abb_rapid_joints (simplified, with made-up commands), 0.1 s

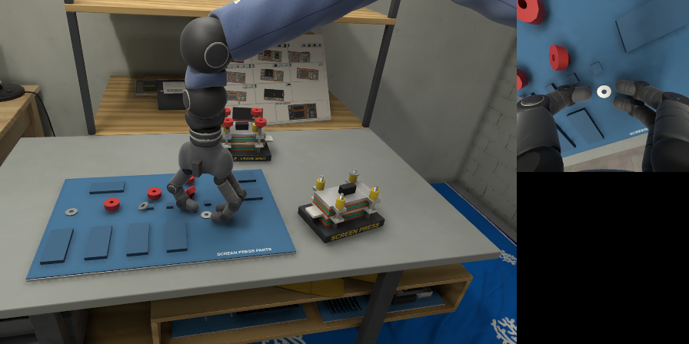R joints 103 20 -116 103 -67 7 -47, 733 -28 15, 0 0 -100, -79 -61 0, 34, tips 0 -29 159, 15 27 160, -15 27 160. Torso joints 634. Base. Camera 170 296 522, 66 -54 -52, -60 -80 7
MoveAbsJ [102.7,20.3,-116.3,102.7,-66.5,6.6,-46.5], v10, fine, tool0;
g_MoveTo 33.5;
Set_thumb [0.0,-28.6,158.8];
Set_index [15.2,27.4,160.4];
Set_middle [-15.2,27.5,160.3];
Set_torso [634.2];
Set_base [0.0,0.0,0.0];

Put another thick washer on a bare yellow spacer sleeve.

MoveAbsJ [102.3,20.2,-116.4,102.6,-66.3,6.2,-46.6], v30, fine, tool0;
Set_thumb [0.0,-28.6,158.9];
Set_index [15.2,27.5,160.3];
Set_middle [-15.2,27.6,160.3];
